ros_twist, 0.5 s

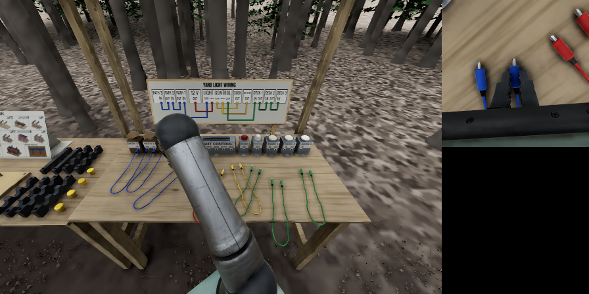R 624 -48 15, 10 -24 -97, -92 -39 0, 11. Head -33 39. Camera 5 104 665, 65 -42 -63, -54 -84 0

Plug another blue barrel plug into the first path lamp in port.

twist: {linear: {x: 0.042, y: 0.008, z: 0.055}, angular: {x: 0.00, y: 0.00, z: 0.18}}
gripper: {position: 0.000}
head: {pan: 0.00, tilt: 0.00}
